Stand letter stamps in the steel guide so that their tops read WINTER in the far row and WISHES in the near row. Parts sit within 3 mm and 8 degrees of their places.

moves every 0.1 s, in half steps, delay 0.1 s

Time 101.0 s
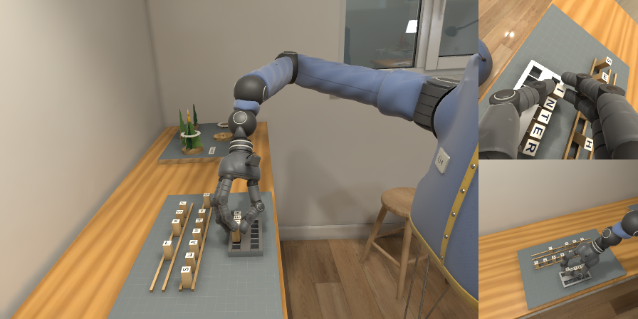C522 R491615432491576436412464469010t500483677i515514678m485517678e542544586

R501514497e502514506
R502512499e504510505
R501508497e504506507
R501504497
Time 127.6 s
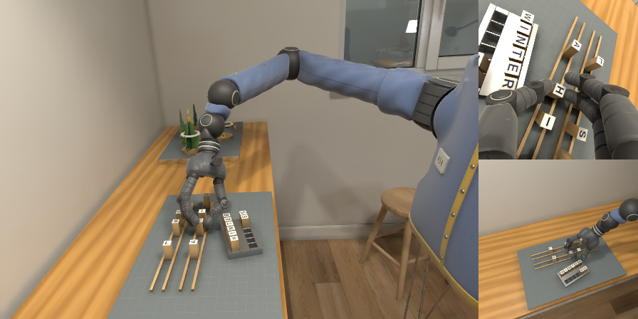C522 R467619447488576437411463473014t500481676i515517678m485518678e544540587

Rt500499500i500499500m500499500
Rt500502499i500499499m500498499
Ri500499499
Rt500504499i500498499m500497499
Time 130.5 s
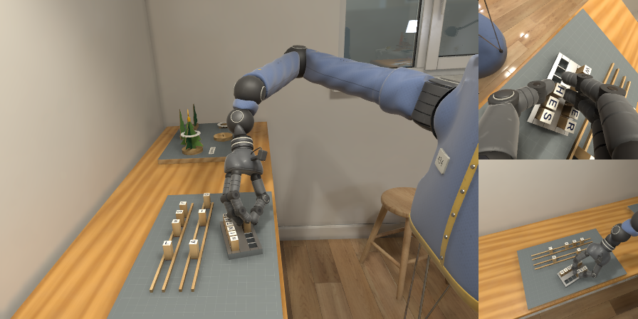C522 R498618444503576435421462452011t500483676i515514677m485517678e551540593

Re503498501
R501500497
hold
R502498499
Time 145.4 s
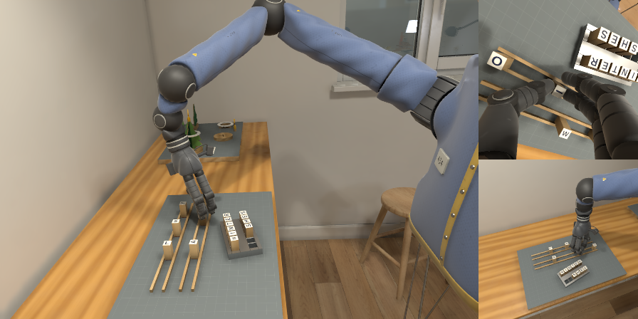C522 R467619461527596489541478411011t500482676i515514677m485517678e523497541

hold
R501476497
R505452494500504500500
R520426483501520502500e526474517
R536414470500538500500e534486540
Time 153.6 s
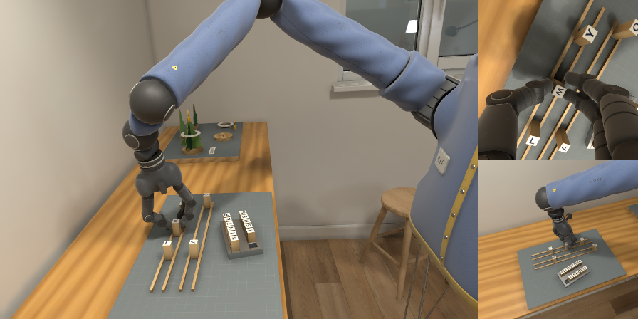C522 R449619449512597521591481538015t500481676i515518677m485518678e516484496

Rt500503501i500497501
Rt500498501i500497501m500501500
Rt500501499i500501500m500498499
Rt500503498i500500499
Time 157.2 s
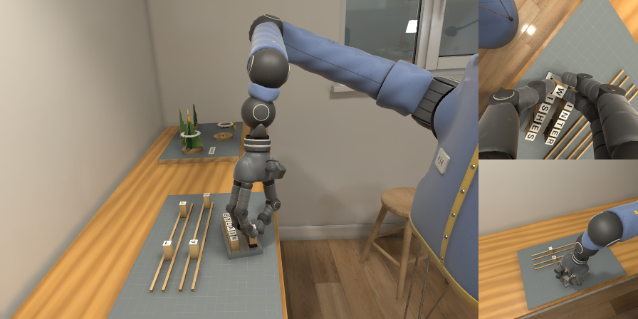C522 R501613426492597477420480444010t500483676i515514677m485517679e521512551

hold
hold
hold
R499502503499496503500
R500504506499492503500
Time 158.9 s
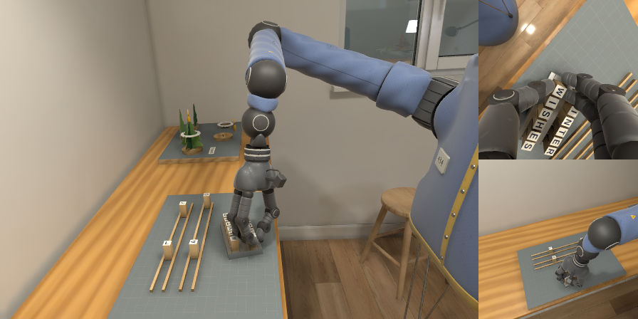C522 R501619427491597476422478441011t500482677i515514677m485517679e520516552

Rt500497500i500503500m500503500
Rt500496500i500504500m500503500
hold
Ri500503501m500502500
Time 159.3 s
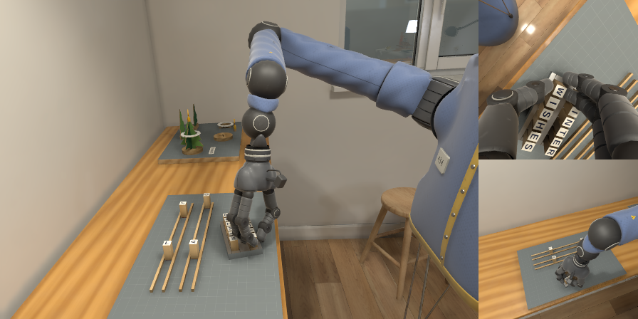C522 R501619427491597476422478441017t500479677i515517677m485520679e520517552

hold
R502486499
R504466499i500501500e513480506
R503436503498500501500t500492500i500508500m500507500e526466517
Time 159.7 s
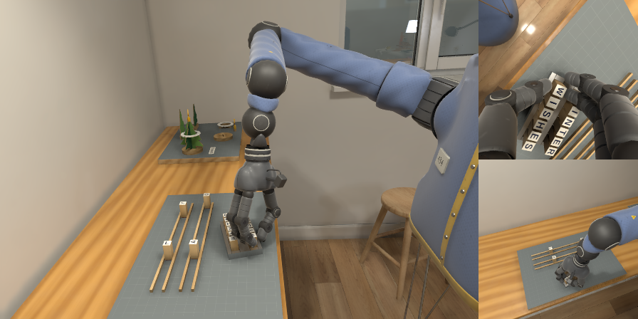C522 R501617427492597476422478441019t500478677i515519678m485521679e522514553

R502400512496500499500t500485500i500516500m500515499e545458536
R500396534489500497500t500486500m500513499e569466566
R499424557482500495500e585500601
R498448572475500493500e590540618
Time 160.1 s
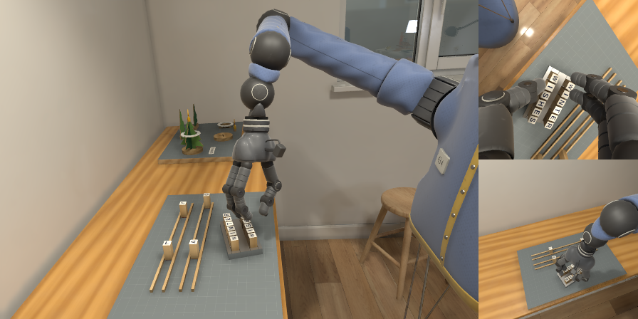C522 R501598432492595470422475442046t500465677i515533678m485533678e535508566

R498468578472498492500e593564620
R498486580472498492500e595576615
R498496578472500492500
R500498571475500493500
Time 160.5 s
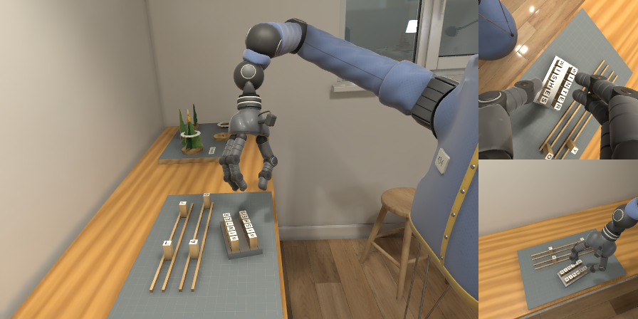C522 R500593449498587451421469448050t500463677i515535678m485535678e555522590

R500498559479500494500
R499498538486500496500
hold
hold
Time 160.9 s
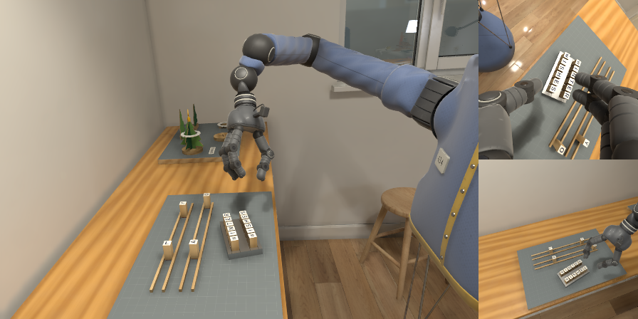C522 R500592460501580440419465452050t500463677i515535678m485535678e565531599

hold
R502498499
hold
hold
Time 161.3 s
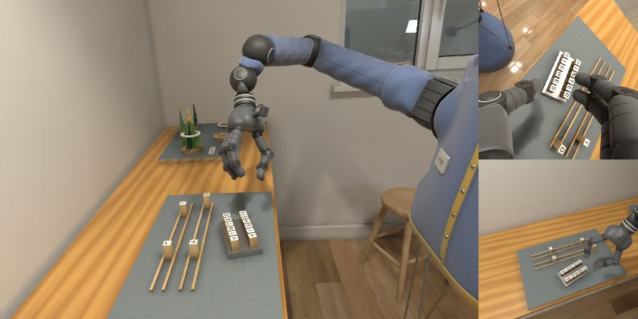C522 R500593460501580440419465452050t500463677i515535678m485535678e565531600

hold
hold
hold
hold
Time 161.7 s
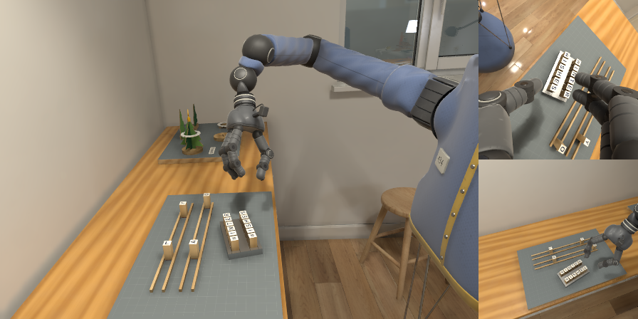C522 R499593460501580440419465452050t500463677i515535678m485535678e565531600

hold
hold
hold
hold
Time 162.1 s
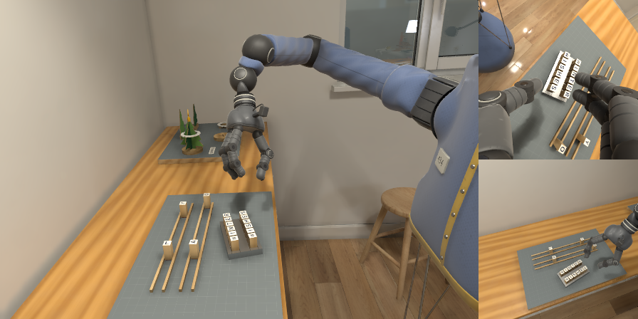C522 R499593460501580440419465452050t500463677i515535678m485535678e565531600

done
